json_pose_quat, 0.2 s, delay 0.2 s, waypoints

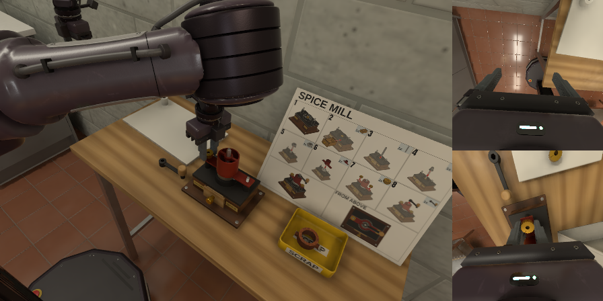R 451 -276 117, 0 0 -100, 98 -19 0, 26. L 457 271 213, 0 0 -100, 0 -100 0, 110. Base. Camera 41 -599 625, 61 39 -69, 59 -80 7
{"right": {"position": [0.451, -0.276, 0.117], "rotation": [0.001, 0.772, 0.636, 0.000], "gripper": 0.026}, "left": {"position": [0.457, 0.271, 0.213], "rotation": [0.000, 1.000, 0.000, -0.001], "gripper": 0.110}, "base": [0.000, 0.000, 0.000]}

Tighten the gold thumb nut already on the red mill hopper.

{"right": {"position": [0.450, -0.275, 0.117], "rotation": [0.000, 0.810, 0.586, -0.001], "gripper": 0.018}, "base": [0.000, 0.000, 0.001]}
